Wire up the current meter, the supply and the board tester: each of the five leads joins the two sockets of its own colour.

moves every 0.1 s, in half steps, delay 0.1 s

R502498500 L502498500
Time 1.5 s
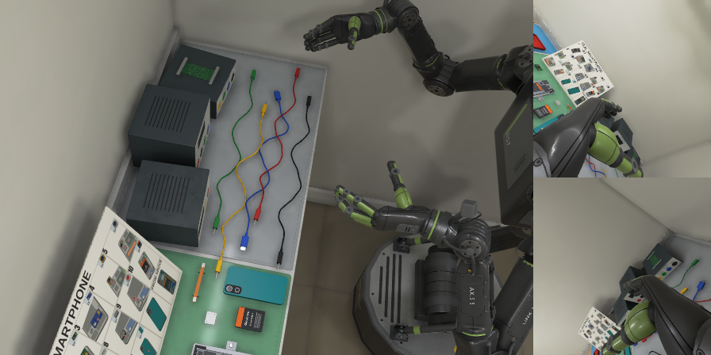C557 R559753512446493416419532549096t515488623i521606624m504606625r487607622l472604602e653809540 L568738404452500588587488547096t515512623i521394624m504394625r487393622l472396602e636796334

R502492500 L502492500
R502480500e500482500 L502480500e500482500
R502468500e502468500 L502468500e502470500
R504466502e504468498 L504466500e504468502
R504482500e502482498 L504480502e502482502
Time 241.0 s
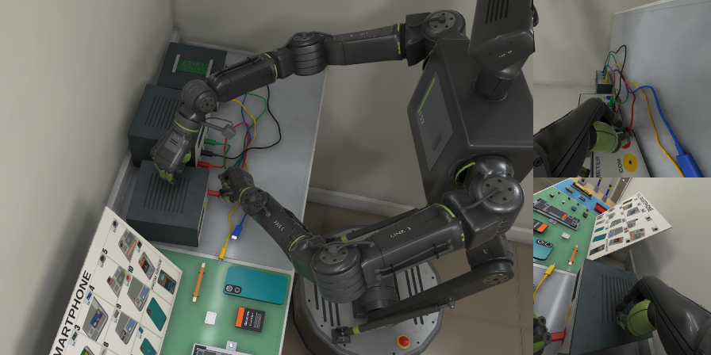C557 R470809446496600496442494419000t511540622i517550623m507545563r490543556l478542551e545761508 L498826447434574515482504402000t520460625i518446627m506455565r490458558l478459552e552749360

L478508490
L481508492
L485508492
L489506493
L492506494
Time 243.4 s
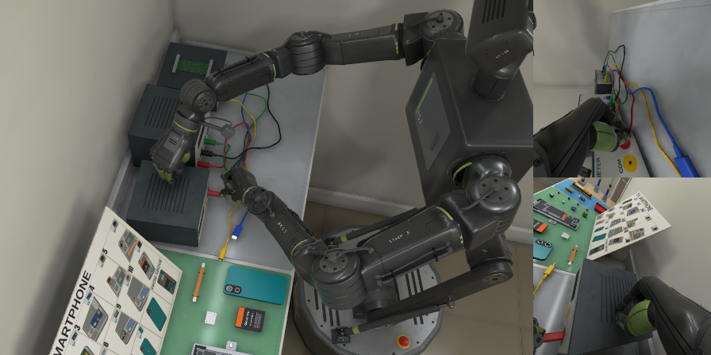C557 R469809446496600496442495419000t513539622i517550623m507545563r490543556l478542551e545761508 L499826446433573513484502401000t514457624i517447626m506455566r490458558l479460553e554751358

hold
hold
hold
L497502497
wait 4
Lt501497499i500506498m500501501r500500502l500500501
Lt501505499i499498499m500501505r500502503l501501502
Lt501512500i498490500m500501508r500501506l500501505
Lt501513500i499489499r500500504
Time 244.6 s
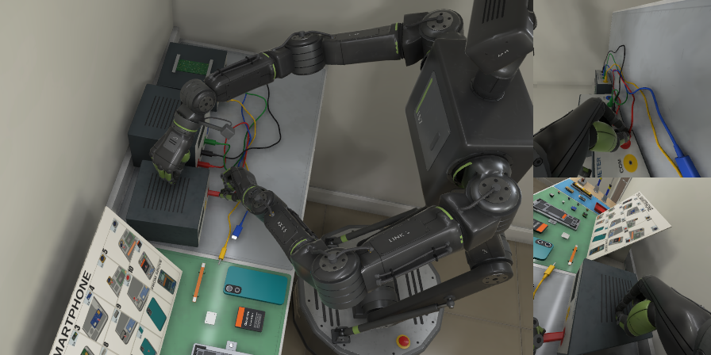C557 R469809446496600496442495419000t513539622i517550623m507545563r490543556l478542551e545761508 L500825446433573513484502401000t515459624i516446626m506456568r490459560l479460554e553751358

Li499490500m500500502r500500504l500500504
L497500499m500500501
L506492498502494499500i500498500m500500501r500500502
L517482495501486497500t500503500i500497500r500500502
L524472490501478497500
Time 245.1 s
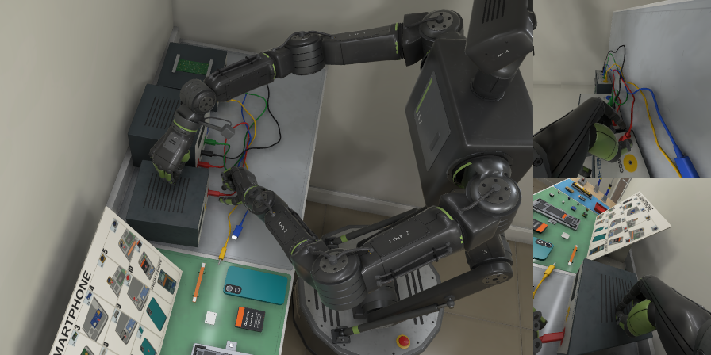C557 R469809446496600496442495419000t513539622i517550623m507545563r490543556l478542551e545761508 L501824446433573511487503401010t515471624i516435625m506456574r490459565l479461559e555752356

L522466484501470497500
L514468479501464497500
L502476474501464497500
L493480471501464497500
L491482471501466497500
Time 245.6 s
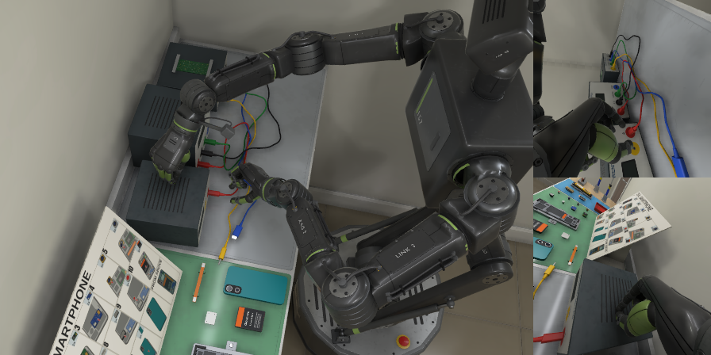C557 R469809446496600496442495419000t512539622i517550623m507545563r490543556l478542551e545761508 L506816440434575492517504402013t515473624i516433625m506456574r490459566l479461559e560758351

L490488470501466497500
L488494470501464497500
L490500470501464497500e499512511
L490506470501466497500
L490510468499466498500
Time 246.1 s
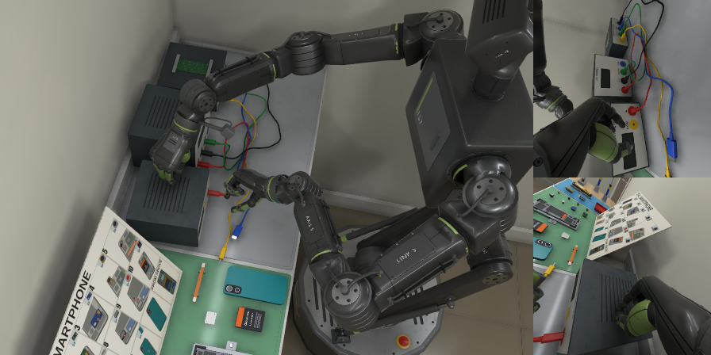C557 R469809446496600496442495419000t512539622i517550623m507545563r490543556l478542551e545761508 L504814432442576472549505413013t515473624i516433625m506456574r490459566l479461559e561761351

L489512466501464496500
L487512466501464496500
L488512468501466497500
L490512468501466497500
L489512466501464497500
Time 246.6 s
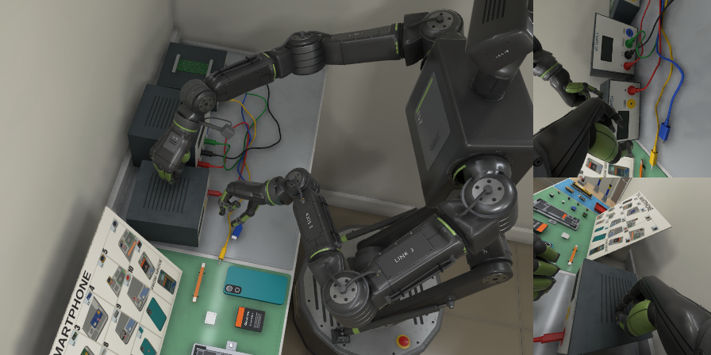C557 R469809446496600496442495419000t512539622i517550623m507545563r490543556l478542551e545761508 L503817423456578456574505433013t515473624i516433625m506456574r490459566l479461559e561766355

L489516466499466498500e495510518
L488520468499468496500
L488530470501468496500
L491540471501470497500
L491538478502478499500
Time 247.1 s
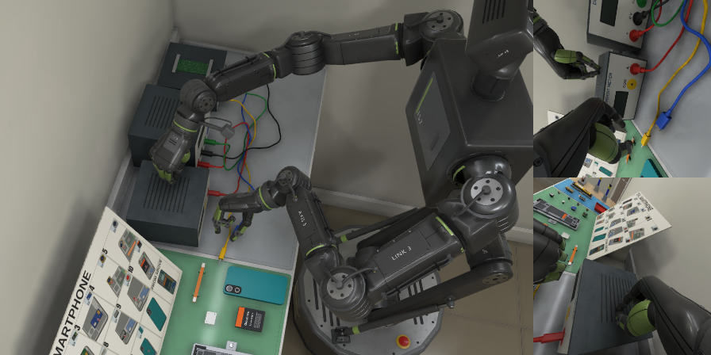C557 R469809446496600496442495419000t512539622i517550623m507545563r490543556l478542551e545761508 L502822414474580445592503460013t515473624i516433625m506456574r490459566l479461559e561771359

L493532483502484499500
L494518489
L496508495499498498500
hold
L496502499500500500500
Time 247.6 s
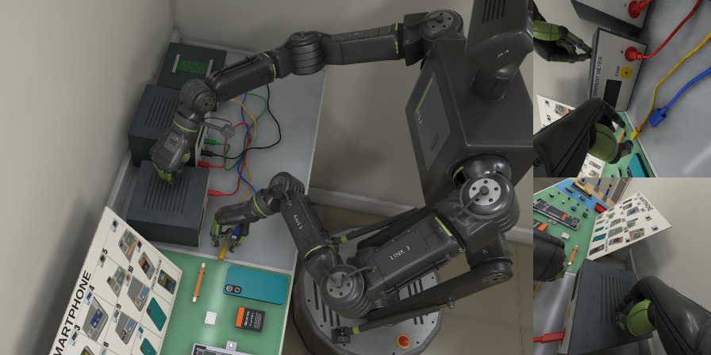C557 R469809446496600496442495419000t512539622i517550623m507545563r490543556l478542551e545761508 L501828411480580443595502470013t515473624i516433625m506456574r490459566l479461559e562773361

hold
hold
L497506499500498500500
L498510501
L498512501
L496514499499498498500
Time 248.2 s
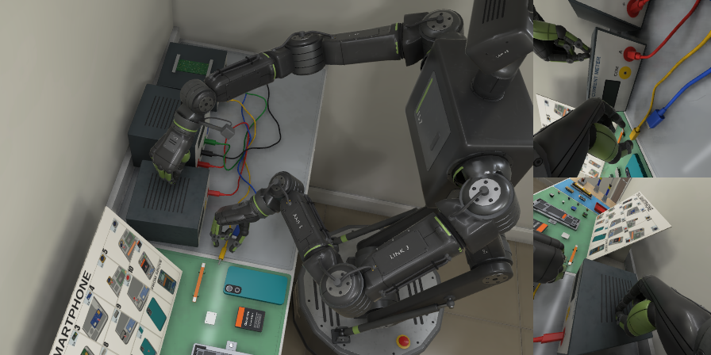C557 R469809446496600496442495419000t512539622i517550623m507545563r490543556l478542551e545761508 L501829412480580443596503471013t515473624i516433625m506456574r490459566l479461559e562774362

L495514497
L497514497
L497512499
L497512499
L497514499
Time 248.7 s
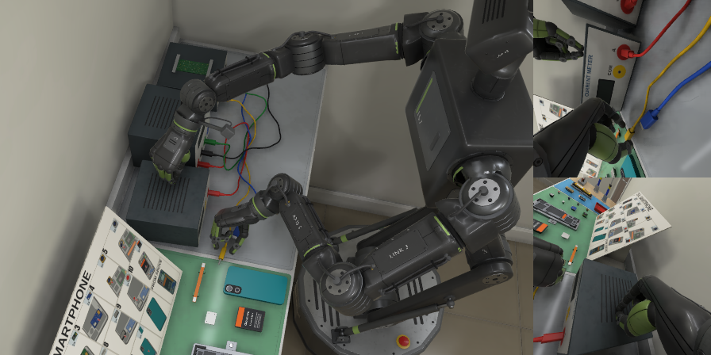C557 R469809446496600496442495419000t512539622i517550623m507545563r490543556l478542551e545761508 L501832412481580443596502471013t515473624i516433625m506456574r490459566l479461559e562775363

L497514497
L495514497
L495514497
L497502497
Lt502499500
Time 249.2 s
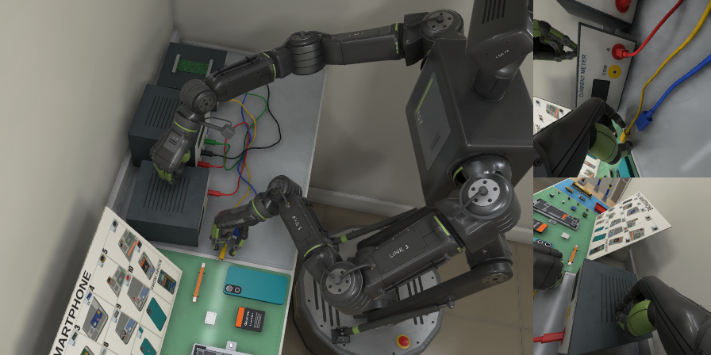C557 R469809446496600496442495419000t512539622i517550623m507545563r490543556l478542551e545761508 L501834412481579442596502471014t514474624i515433625m506456574r490459566l479461559e563776364

hold
hold
Lt501499500
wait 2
L495502497503500501500
L494502495t501495500i500505500
Lt500495500
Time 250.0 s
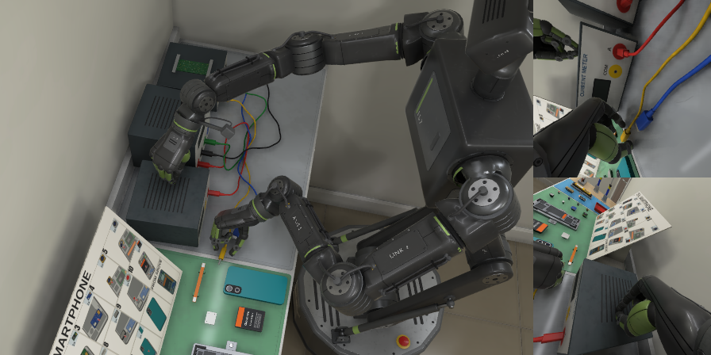C557 R469809446496600496442495419000t512539622i517550623m507545563r490543556l478542551e545761508 L501834411480580443596503471013t515473624i516433626m506456574r490459566l479461559e563776363

Li500505500
Lt500495500i500506500
Lt500496500i500505500
Lt500496500i500506500
Lt501495500i501506500
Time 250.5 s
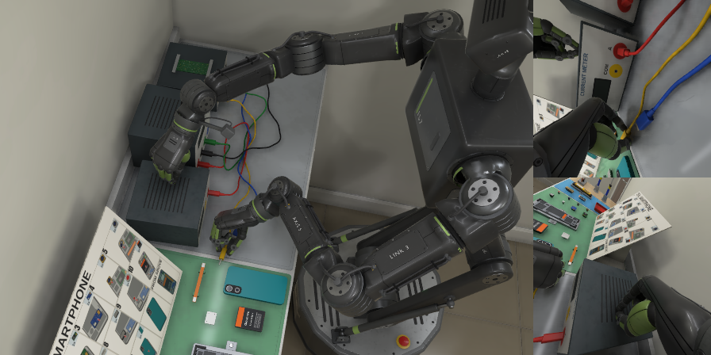C557 R469809446496600496442495419000t512539622i517550623m507545563r490543556l478542551e545761508 L501834411480580443596503471003t514467625i516441626m506456574r490459566l479461559e563776363

Lt500497500i500501500
Lt501494498i501507497m500500499r500500499
Lt502487495i503513494m500500497r500500497l500500498
L497500499t502483493i503518492
L497490499500508500500t502483494i503517494m500500497r500500497l501500497
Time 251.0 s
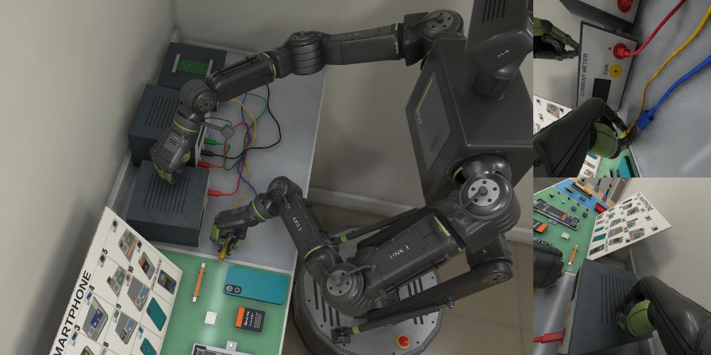C557 R469809446496600496442495419000t512539622i517550623m507545563r490543556l478542551e545761508 L501834412480580443596503471000t515465624i516444625m506456572r490459564l479460558e563776363

L498480501500516500500m500500497r500500497
L499468503500526500500t502489496i502511496m500500497r500500497l501499498
L502460506501532497500t501493498i500507497m500500497r500500497l500500498
L502460508502534499500m500500497r500500497l500500498
L504464511500536500500i501507498m500500497l500500498
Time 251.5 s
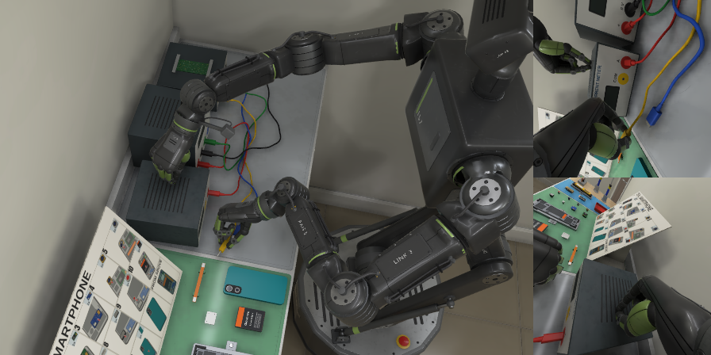C557 R469809446496600496442495419000t512539622i517550623m507545563r490543556l478542551e545761508 L502824414467580450586503449001t514466624i516443625m506456568r490460560l479460554e564770354

L504468513500536500500t502492498m500500497r500499497l500499498e502468468
L505470515502536499500e501466470
L505474517502536499500m500499498l500499499
L506478519500536500500
L505482522500534500500r499499499l500499499
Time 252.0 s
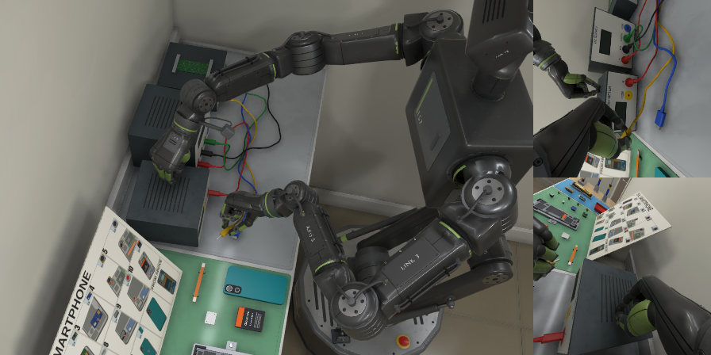C557 R469809445496600496442495419000t512539622i517550623m507545563r490543556l478542551e545761508 L504816419452580463564503423001t515466624i516443626m506455564r490459557l479459552e564762346

L504490526502534499500
L507496527501536497500
L507500529500536500500
L507506527500534500500
L506512525502534499500
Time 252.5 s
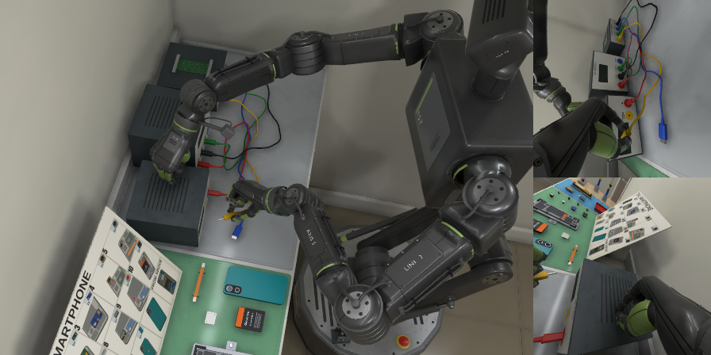C557 R469809445496600496442495419000t512539622i517550623m507545563r490543556l478542551e545761508 L506815428442579481535503406001t515466624i516443626m506455564r490458557l478458552e564758344

L502512518502528499500
L498510507
L496504501501504497500
hold
L495500497500500500500
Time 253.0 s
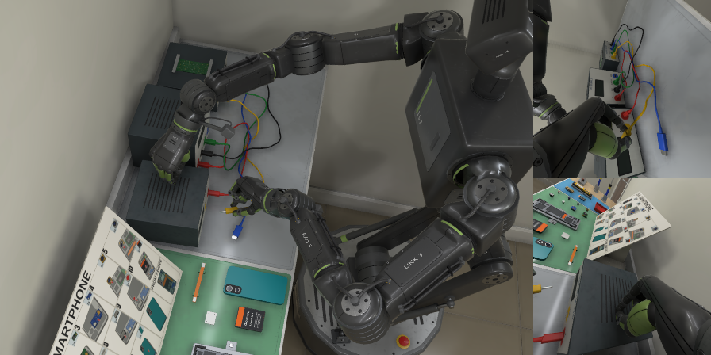C557 R469809445496600496442495419000t512539622i517550623m507545563r490543556l478542551e545761508 L507816431441580489523503403001t515466624i516443626m506455564r490458557l478458551e564756344

L497502497
hold
hold
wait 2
L497512505500512500500
L498522513500524500500
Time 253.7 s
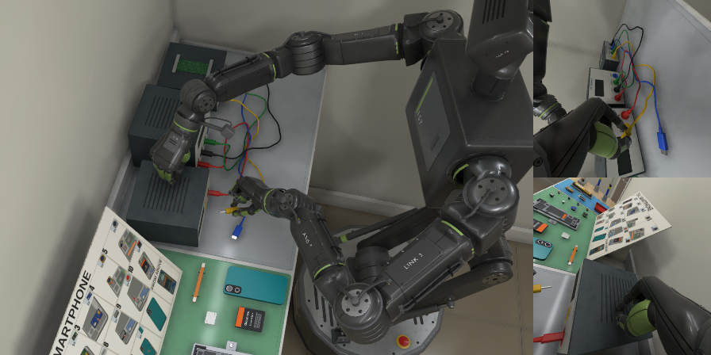C557 R469809445496600496442495419000t512539622i517550623m507545563r490543556l478542551e545761508 L507817431440580489522503402001t515466624i516443626m506455564r490458557l478458551e564756344

L497524518499530498500
L497524516499530498500
L487526512502528499500i501509497m500500499r500499500
L480528509502524499500t501493498i501508497
L477524505500518500500
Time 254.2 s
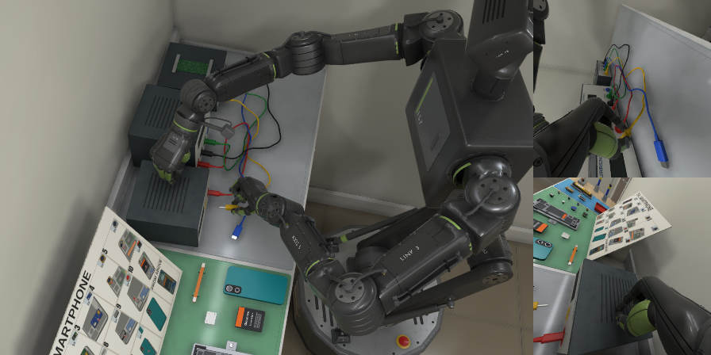C557 R469809445496600496442495419000t512539622i517550623m507545563r490543556l478542551e545761508 L506823436440580505495503400001t515466624i516443626m506455564r490458557l478458551e558750349

L477518501499512498500
L484510497
hold
hold
L497500499
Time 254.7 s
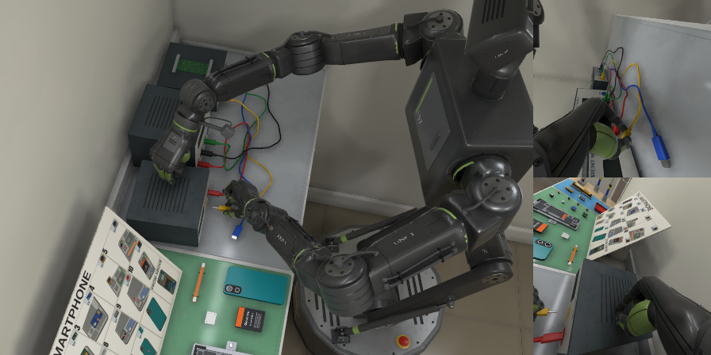C557 R469809446496600496442495419000t512539622i517550623m507545563r490543556l478542551e545761508 L503826436441580509488502401002t515466624i516443625m507455563r490457557l478458551e555746353

hold
hold
L496502499
hold
L496502499
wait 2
L493502498
L491502499
L489502499
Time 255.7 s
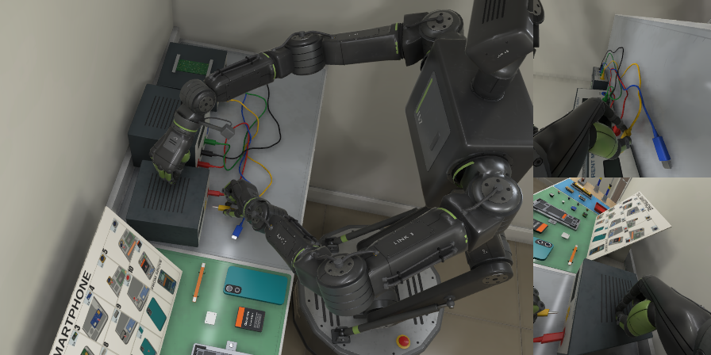C557 R469809446496600496442495419000t512539622i517550623m507545563r490543556l478542551e545761508 L502826437441580509488503401002t515466624i516443625m507455563r490457557l478458551e554745354

L487502500
L487504500500502500500
L488504502
L485502500
L485502499
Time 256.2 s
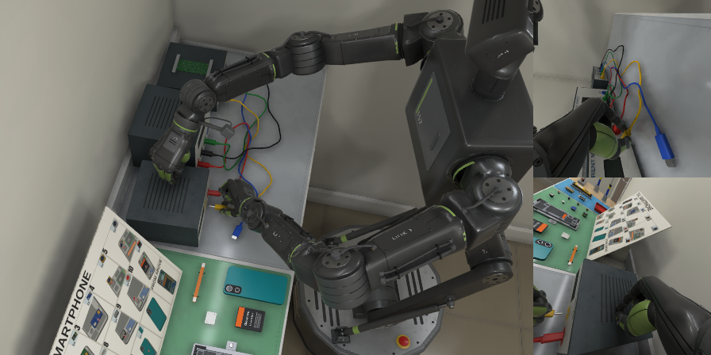C557 R469809446496600496442495419000t513539622i517550623m507545563r490543556l478542551e545761508 L500827438441580510487502401002t515466624i516443625m507455563r490457557l478458551e553744356

L485500500
L485502500
L487502498
hold
hold
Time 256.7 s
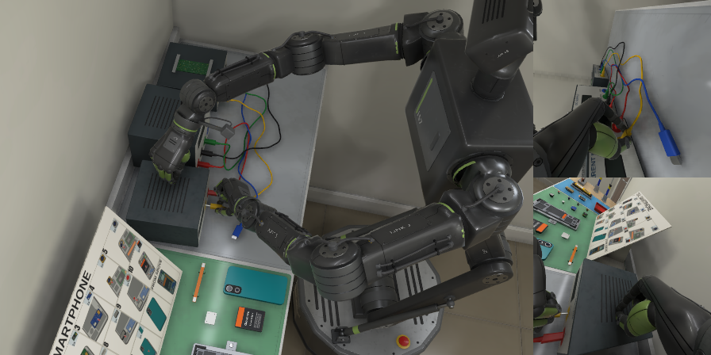C557 R469809446496600496442495419000t513539622i517550623m507545563r490543556l478542551e545761508 L497827438441580510487502401002t516466624i516444625m507455563r490457557l478458551e551742359

Lt500490497i501509497
Lt500491497i501508497r500500499
Lt500489497i502510497
L491502499t500488496i502511496
L487502498t500486496i502513495m500500499
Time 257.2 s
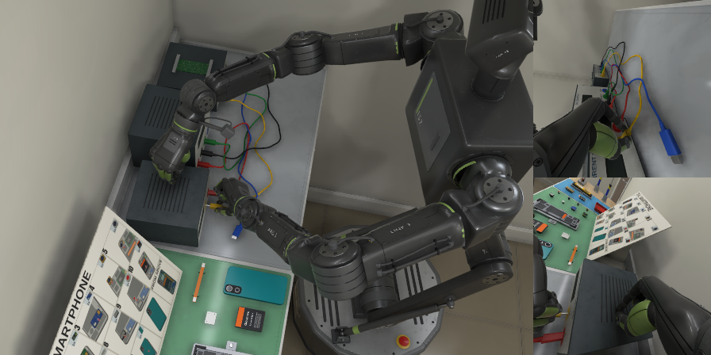C557 R469809445496600496442495419000t512539622i517550623m507545563r490543556l478542551e545761508 L497827438441580510487502401001t515465624i516443626m507455563r490457556l478458551e551742359

L485502499t500485495i502515494
L483502499t501483494i503516493
hold
Li503516494
Lt499484495
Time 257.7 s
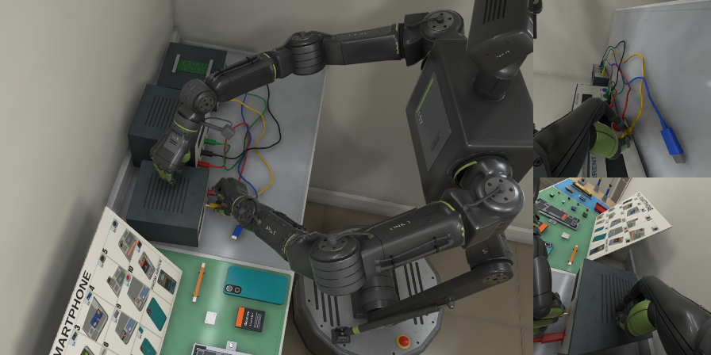C557 R469809445496600496442495419000t512539622i517550623m507545563r490543556l478542551e545761508 L496827438441580510487502401001t517465624i518444625m507455563r490457556l478458551e551741360

hold
Lt498485495i501515494
L493502498t499487496i501513495
L499502498t499491497i500510496
L499502498t500497499i501503499
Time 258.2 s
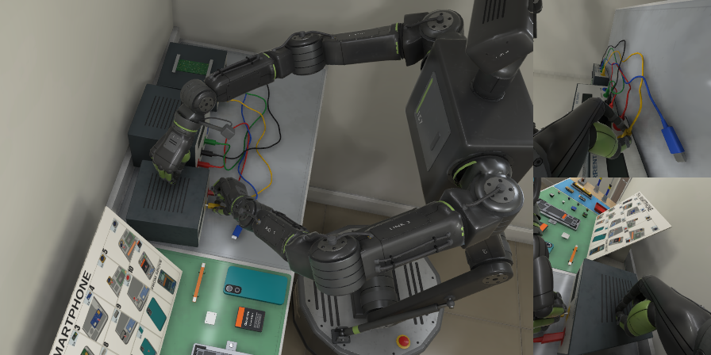C557 R469809445496600496442495419000t512539622i517550623m507545563r490543556l478542551e545761508 L496826438440580510487502401001t515465624i517443626m507455562r490457556l478458551e551741360

Lt501501500i501499500
Lt501503500i501497500
Lt501504500i500496500
Li500497500
L497502499t500501500i500497500m500501502r500501502l500501501
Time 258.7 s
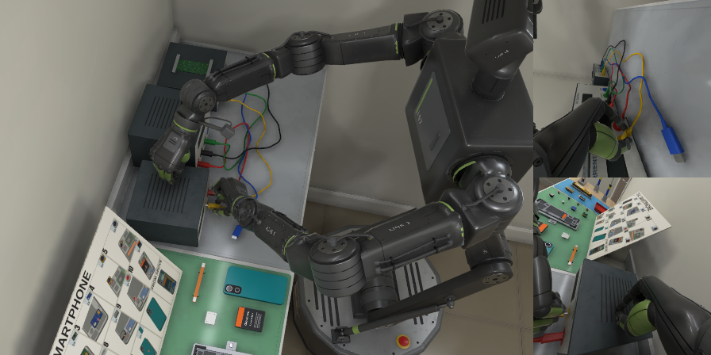C557 R469809446496600496442495419000t513539622i517550623m507545563r490543556l478542551e545761508 L496826438441580510487502401007t516469624i517439626m507455562r490457556l478458551e551741360

Li499498500m500501507l500502503
Lt499499500m500501508r500502506l501503504
L503502497i498499500m500501507r500501504l501501505
L513502494t499500500m500500505
L517504493m500501503r500500502l500500503
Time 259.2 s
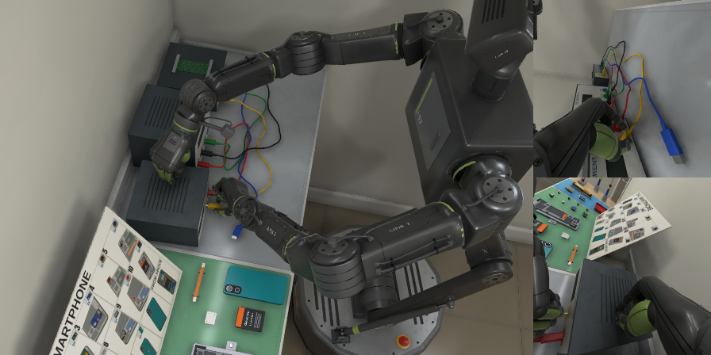C557 R469809446496600496442495419000t513539622i517550623m507545563r490543556l478542551e545761508 L498827438441580510487502401007t515469624i516437626m507457571r490459562l479461557e552742358

L515506493m500500502r500500502
L509506495m500500502r500500502l500500502
Lr500500502
Lr500500502
Lt500498500i500503500r500500502l501500501
Lt500495500i501505500
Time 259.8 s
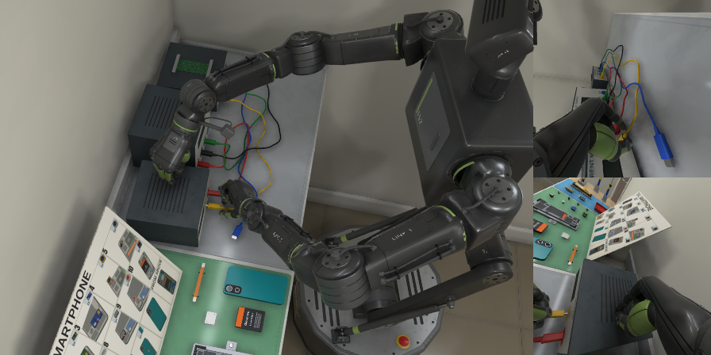C557 R469809446496600496442495419000t512539622i517550623m507545563r490543556l478542551e545761508 L500827437441580510487502401007t515469624i515437626m507457574r490459565l478461559e553744355

Li501506500
Lt500496500i501506500
Lt499496500i500506500
Lt499496500i500506500
Lt500496500
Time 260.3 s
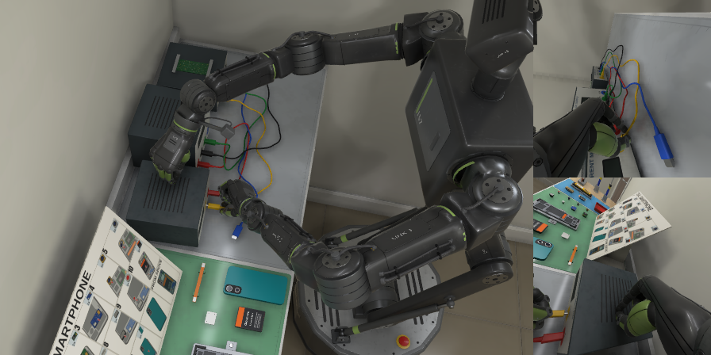C557 R469809446496600496442495419000t512539622i517550623m507545563r490543556l478542551e545761508 L500827437441580510487502401000t515463625i516445626m507457574r490459566l479461560e553744356

Lt500496499i501505498
Lt501491497i502511496m500500497r500500498l500500498
Lt501489497i502512496r500500497
Lm500500497l501500497
Lm500500497r500500497
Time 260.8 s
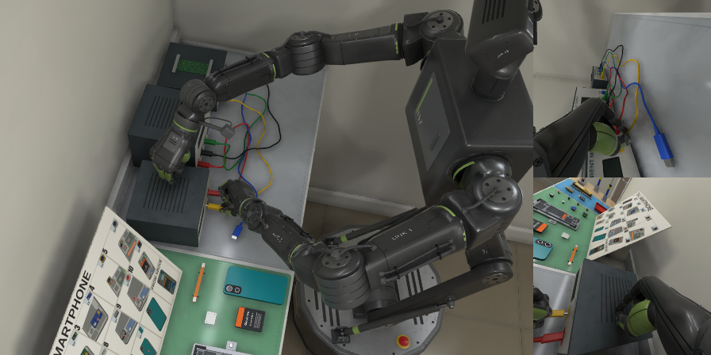C557 R469809446496600496442495419000t512539622i517550623m507545563r490543556l478542551e545761508 L500827437441580510487502401000t515463625i516447626m507457572r490459563l479461558e553744356

Lm500500497r500500497l501500497
Lm500500497
Lm500500497r500500497l500500498
Lt501489496m500500497l500500498
hold
Lm500500497r500499497l500499498
hold
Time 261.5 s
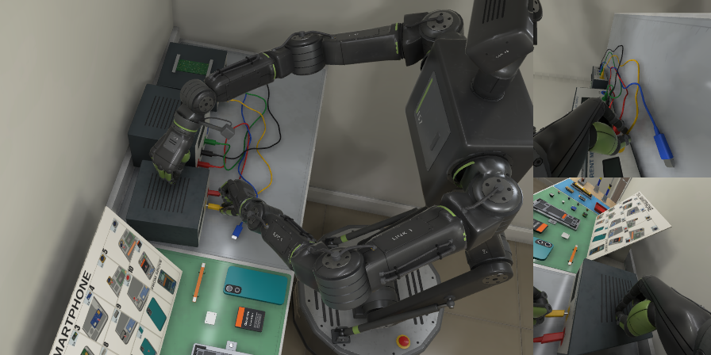C557 R469809446496600496442495419000t512539622i517550623m507545563r490543556l478542551e545761508 L500827437441580510487502401000t515463625i516447626m507457565r490459558l479460553e553744355

hold
L493502498i502511496m500499498r499499499l500499499
L487502498
L480502498
L474500498r500498499l500499499
L467500496
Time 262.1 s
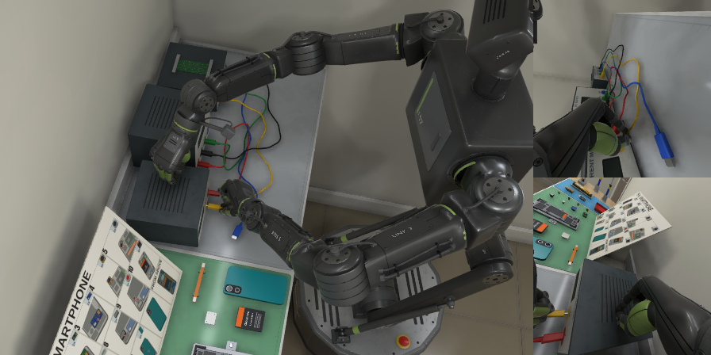C557 R470809445496600496442495419000t512539622i517550623m507545563r490543556l478542551e545761508 L499827437441580510487503401000t518463625i517447626m507456563r490458556l478459552e552743357

L463500495
L458500492
L453498492
hold
R499546496 L455500491
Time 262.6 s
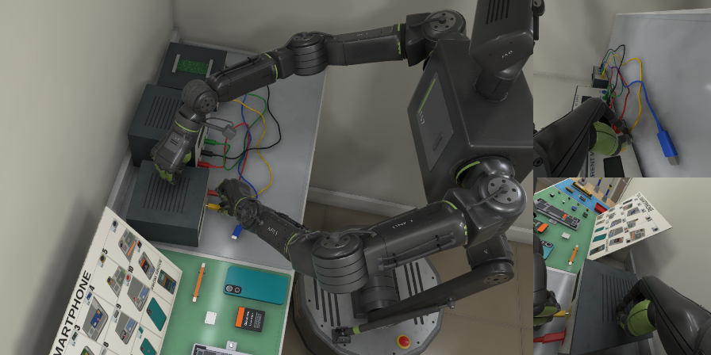C557 R470809445496600496442494419000t511540621i517550623m507545563r490543556l478542551e545761508 L498827438443581511486503401000t519463625i518448626m507456563r490457556l478458551e550739361

L457502491499496504500
hold
hold
L451500490
L446500490
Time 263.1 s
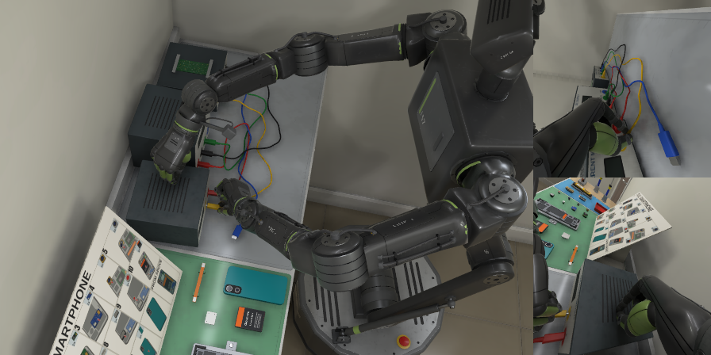C557 R470809445496600496442494419000t511540621i517550623m507545563r490543556l478542551e545761507 L498827438443581512486504401000t520463625i518448626m507456563r490457556l478458551e550739362

L446500488
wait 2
R502546499
hold
L450502487
L448502487
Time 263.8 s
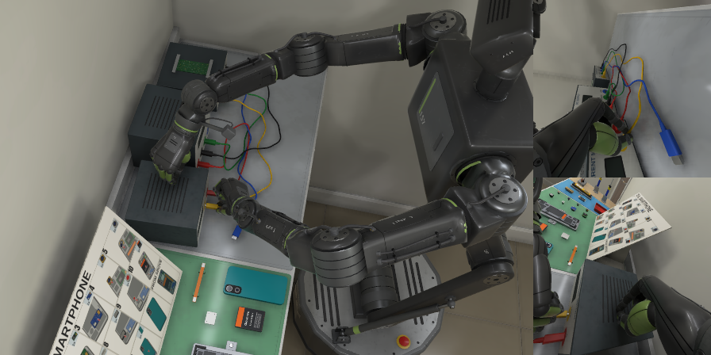C557 R469809445495600496442494419000t511541621i517550623m507545563r490543556l478542551e545761507 L497826438443581512485504401000t520463625i518448626m507456563r490457556l478458551e549738363

hold
R502548499 L448502487
hold
hold
L461502489
L475502493
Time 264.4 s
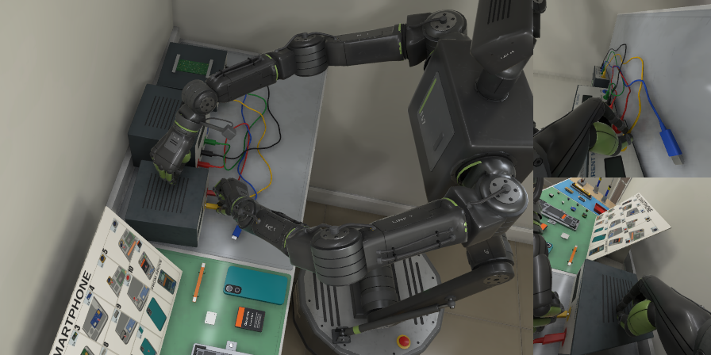C557 R469809445495600495442493419000t511541621i517550623m507545563r490543556l478542551e545762507 L497826438443581512486504401000t520463625i518448626m507456563r490457556l478458551e550738363

L490502495
L499502498m500499500
L499502498t497493498i500505498m500500502r500501502l500501501
R504546499 L497502499t497501499i499496500m500502507r500502505l501502505
Lt498507500i499489500m499500508r500504507
